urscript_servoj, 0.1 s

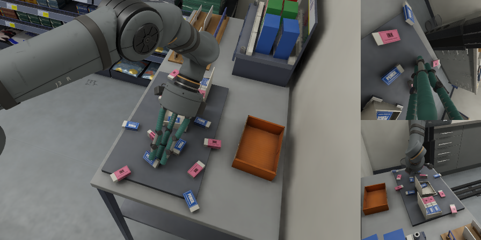R joints 26 2 81 53 -43 104 26, 435 -253 894, -64 14 -75, -77 -18 62, 22. Torso joints 868. Camera 122 -396 1483, 60 17 -78, 31 -95 4
servoj([0.4550, 0.0345, 1.4217, 0.9179, -0.7481, 1.8155, 0.4589])
rq_move(210)
set_torso([0.868])

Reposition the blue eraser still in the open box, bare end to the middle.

servoj([0.4543, 0.0353, 1.4188, 0.9228, -0.7458, 1.8112, 0.4620])
rq_move(195)
